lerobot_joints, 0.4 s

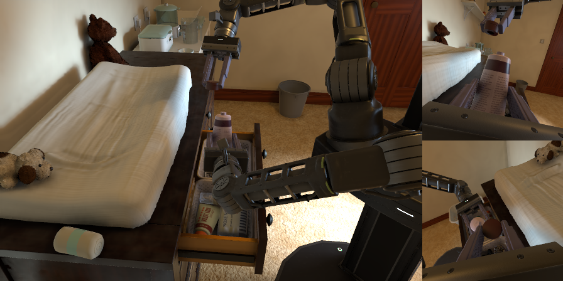R joints -22 -44 -70 108 -3 69 92, 285 -502 353, 64 43 -64, 54 -84 -3, 38. L joints -25 90 22 56 50 65 52, 332 -405 226, -60 -79 -10, -79 61 -7, 61. Torso joints 578. Camera 852 166 746, -53 -63 -56, -77 64 0
{"right_j1.pos": -21.7, "right_j2.pos": -43.9, "right_j3.pos": -70.5, "right_j4.pos": 108.4, "right_j5.pos": -3.5, "right_j6.pos": 69.0, "right_j7.pos": 91.8, "right_grip.pos": 35, "left_j1.pos": -24.8, "left_j2.pos": 90.0, "left_j3.pos": 22.2, "left_j4.pos": 56.5, "left_j5.pos": 50.2, "left_j6.pos": 64.8, "left_j7.pos": 51.5, "left_grip.pos": 55, "t1.pos": 577.5}

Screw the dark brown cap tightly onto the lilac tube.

{"right_j1.pos": -20.2, "right_j2.pos": -48.5, "right_j3.pos": -70.8, "right_j4.pos": 118.0, "right_j5.pos": -4.7, "right_j6.pos": 66.0, "right_j7.pos": 86.8, "right_grip.pos": 31, "left_j1.pos": -24.8, "left_j2.pos": 89.9, "left_j3.pos": 22.2, "left_j4.pos": 56.7, "left_j5.pos": 50.3, "left_j6.pos": 64.7, "left_j7.pos": 51.5, "left_grip.pos": 53, "t1.pos": 576.8}
